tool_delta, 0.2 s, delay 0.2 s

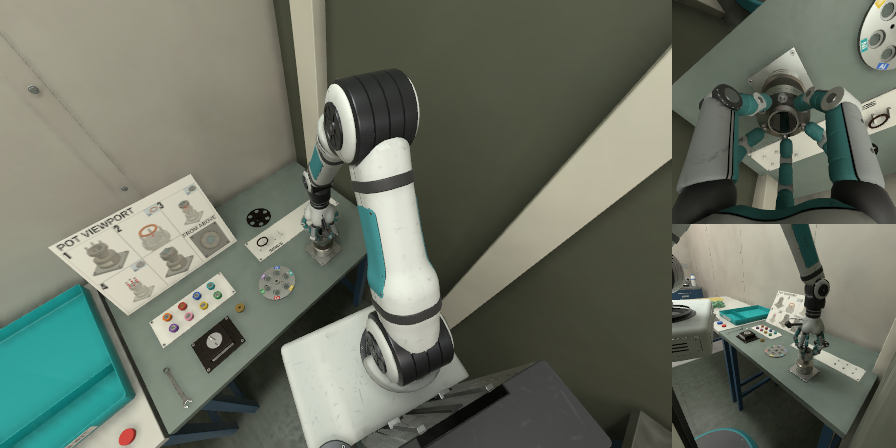R -50 759 537, 0 100 1, -75 0 66, 55, tips 0 -37 145, 31 -12 144, 23 26 145, -18 30 145, -37 -6 145. Camera 885, 0 80 60, 100 0 0

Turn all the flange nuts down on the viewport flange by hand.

R502496504500501598495t500502500i500501500m495500500r499496500l506496499
